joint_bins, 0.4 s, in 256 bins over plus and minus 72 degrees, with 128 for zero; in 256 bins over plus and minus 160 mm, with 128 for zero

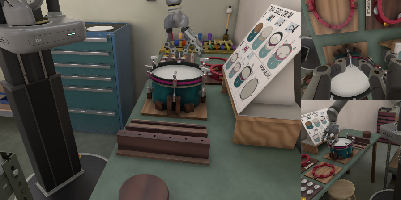R joints -74 40 -20 101 3 40 16, 383 495 181, 13 6 -99, 91 38 15, 1, tips 0 -14 175, 30 97 176, 0 10 178, -30 94 176. Torso joints 892. Base. Camera 954 -342 468, -59 65 -47, 75 66 -2

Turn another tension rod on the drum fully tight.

111 136 108 121 136 143 175 0 128 128 128 128 126 128 128 128 128 128 128 128 127 128 128 128
